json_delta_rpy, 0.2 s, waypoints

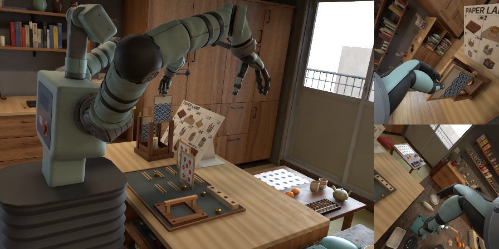R 380 -408 525, 0 0 -100, 100 0 0, 81, tips 13 -10 103, 18 89 104, 3 89 105. L 558 393 350, -13 -10 -99, 1 -99 10, 0, tips 13 -34 104, 18 -47 104, 4 -46 102. Base. Camera -251 -1069 664, 53 80 -27, 84 -53 8

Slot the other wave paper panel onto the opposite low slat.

{"right": {"position": {"x": 0.1, "y": -0.2, "z": -0.1}, "rotation": {"roll": 0.0, "pitch": 0.1, "yaw": 0.0}}, "left": {"position": {"x": 0.8, "y": -0.4, "z": -19.9}, "rotation": {"roll": 0.6, "pitch": 0.1, "yaw": 0.0}, "thumb": {"thumb_x": 0.1, "thumb_y": -10.7, "thumb_z": -3.8}, "index": {"index_x": -0.4, "index_y": 5.2, "index_z": -2.0}, "middle": {"middle_x": 0.2, "middle_y": 4.5, "middle_z": -2.3}}, "base": {"forward": -0.2, "left": 0.0, "turn_left": 0.0}}
